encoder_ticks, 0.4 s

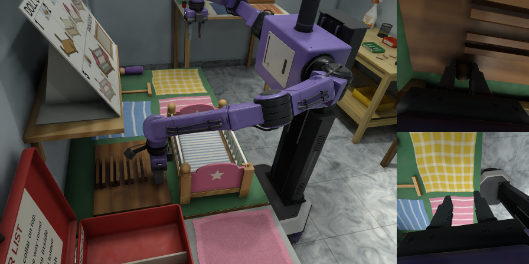R joints 116 92 89 127 -19 -143 -1, 349 -370 252, 0 0 -100, -100 -9 0, 43. L joints 96 28 59 59 86 82 -1, 634 241 25, 0 0 -100, -7 -100 0, 29. Torso joints 674. Base. Camera 734 933 793, -24 -73 -63, -96 27 5
3366,3100,3064,3497,1836,419,2037,43,3139,2363,2725,2725,3026,2982,2036,29,674,0,0,2048

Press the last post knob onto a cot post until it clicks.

3366,3100,3064,3497,1836,419,2037,43,3205,2384,2721,2769,3023,3035,2028,0,674,0,0,2048
